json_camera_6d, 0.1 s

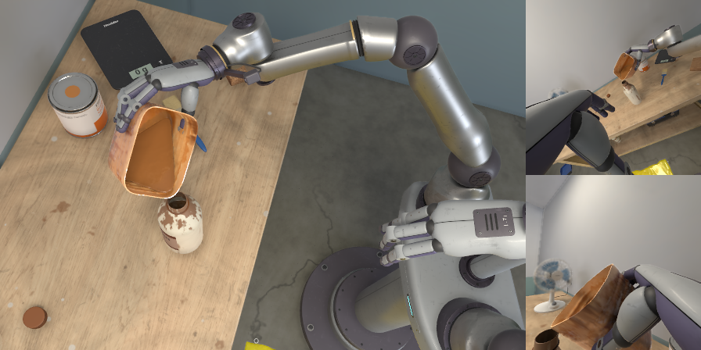R -194 -77 831, -40 88 25, -77 -18 -62, 99, tips 16 -4 137, 28 114 136, 5 108 139, -17 108 135. L 235 92 651, -10 41 91, 99 11 6, 106, tips 17 12 136, 28 -115 137, 6 -116 138, -18 -116 134. Camera 1901, 10 -41 -91
{"right": {"position": [-0.194, -0.077, 0.831], "rotation": [0.499, 0.440, -0.747, -0.766, -0.179, -0.618], "gripper": 0.099, "thumb": [0.016, -0.004, 0.137], "index": [0.028, 0.114, 0.136], "middle": [0.005, 0.108, 0.139], "ring": [-0.017, 0.108, 0.135]}, "left": {"position": [0.235, 0.092, 0.651], "rotation": [0.074, -0.907, 0.415, 0.992, 0.109, 0.061], "gripper": 0.106, "thumb": [0.017, 0.012, 0.136], "index": [0.028, -0.115, 0.137], "middle": [0.006, -0.116, 0.138], "ring": [-0.018, -0.116, 0.134]}}

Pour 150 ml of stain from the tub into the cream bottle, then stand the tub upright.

{"right": {"position": [-0.192, -0.078, 0.827], "rotation": [0.510, 0.466, -0.723, -0.749, -0.172, -0.640], "gripper": 0.084, "thumb": [0.019, 0.033, 0.139], "index": [0.030, 0.098, 0.140], "middle": [0.004, 0.086, 0.138], "ring": [-0.019, 0.102, 0.136]}, "left": {"position": [0.235, 0.092, 0.651], "rotation": [0.074, -0.907, 0.415, 0.992, 0.109, 0.061], "gripper": 0.106, "thumb": [0.017, 0.012, 0.136], "index": [0.028, -0.115, 0.137], "middle": [0.006, -0.116, 0.138], "ring": [-0.018, -0.116, 0.134]}}
